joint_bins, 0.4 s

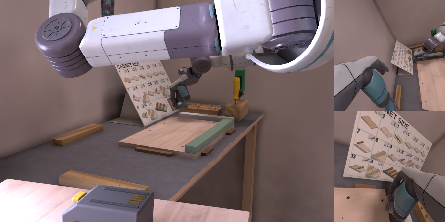R joints 106 37 -100 89 50 -58 69, 862 -128 912, 0 0 -100, 100 -3 0, 0, tips 24 46 133, 27 68 135, 9 55 81. L joints 96 47 -33 99 75 -99 11, 734 278 1312, 0 0 -100, -87 49 0, 119, tips 21 14 152, 30 -130 154, 6 -130 154. Torso joints 485. Base. Camera -450 855 1259, 80 -56 -21, -57 -82 0

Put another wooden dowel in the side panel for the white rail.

126 127 128 126 126 130 128 0 128 128 128 128 128 128 128 128 128 128 128 128 128 128 128 128 255 128 128 128 128 128 128 128 128 128 128 128 128 128
